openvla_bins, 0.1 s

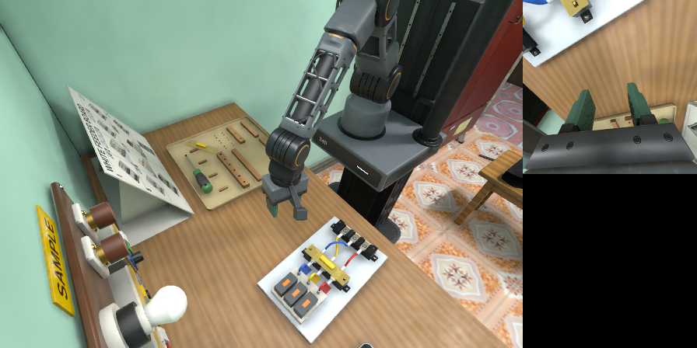R 54 78 730, 0 69 72, -90 31 -30, 50. Base. Camera 1484, 0 -70 -72

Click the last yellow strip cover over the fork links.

116 117 138 129 133 135 135 128 128 128
